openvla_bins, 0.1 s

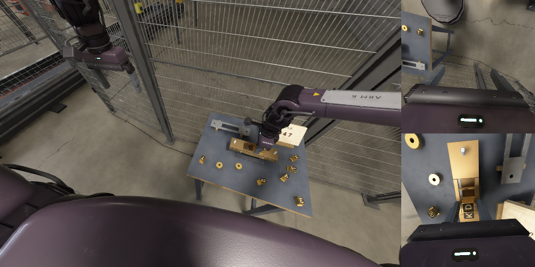R 263 63 618, 0 57 82, 31 -78 54, 40. L -270 -161 459, 0 57 82, -98 -16 11, 110. Base. Camera 623, 0 -57 -82

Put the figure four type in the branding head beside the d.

128 126 124 128 128 128 93 128 128 128 128 128 128 255 128 128 128
